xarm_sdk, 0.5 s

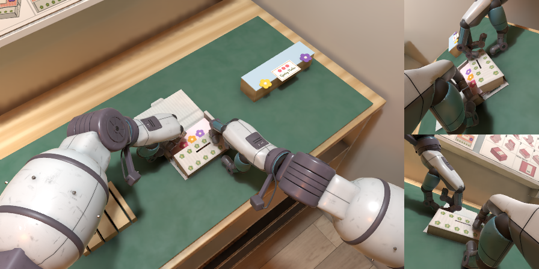R 626 -94 831, 48 15 -86, 88 -15 46, 16, tips 24 32 134, 25 84 135, 9 54 93. L 717 8 823, 15 -5 -99, -3 100 -5, 0, tips 24 -43 133, 27 -68 135, 9 -55 79. Base. Camera 301 190 1579, 44 -31 -84, -61 -79 -2
right.set_servo_cartesian([626.4, -94.4, 830.5, 152.0, -11.8, 86.6])
right.set_gripper_position(118)
right.move_thumb(24.0, 32.4, 133.6)
right.move_index(25.5, 84.2, 134.5)
right.move_middle(8.9, 54.3, 92.6)
left.set_servo_cartesian([716.5, 7.6, 822.6, -176.9, 8.3, -177.9])
left.set_gripper_position(0)
left.move_thumb(24.2, -43.0, 132.5)
left.move_index(27.5, -68.0, 134.8)
left.move_middle(8.7, -55.5, 78.5)
base.move(0.0, 0.0, 0.0)

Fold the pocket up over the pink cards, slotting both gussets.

right.set_servo_cartesian([634.7, -95.2, 827.7, 154.3, -11.7, 86.6])
right.set_gripper_position(121)
right.move_thumb(24.1, 32.5, 133.6)
right.move_index(25.3, 84.6, 134.6)
right.move_middle(8.9, 54.3, 92.7)
left.set_servo_cartesian([716.1, 8.0, 816.6, -177.3, 8.3, -178.1])
left.set_gripper_position(1)
left.move_thumb(25.3, -56.1, 125.7)
left.move_index(29.3, -57.8, 130.5)
left.move_middle(8.7, -55.5, 78.4)
base.move(-0.1, 0.0, 0.0)
